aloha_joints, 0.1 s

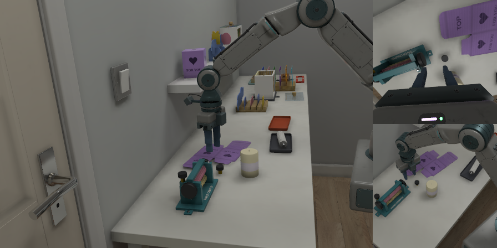R joints -21 35 -3 92 2 53 23, 585 178 116, 1 0 -100, -9 -100 0, 41. Torso joints 543. Base. Camera 122 1201 543, 46 -84 -30, -89 -45 -8
[-0.362, 0.610, -0.049, 1.601, 0.032, 0.922, 0.393, 0.37, 0.543, 0.000, 0.000, 0.000]

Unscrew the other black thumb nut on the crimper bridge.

[-0.465, 0.636, -0.130, 1.543, 0.088, 0.961, 0.741, 0.37, 0.543, 0.000, 0.000, 0.000]
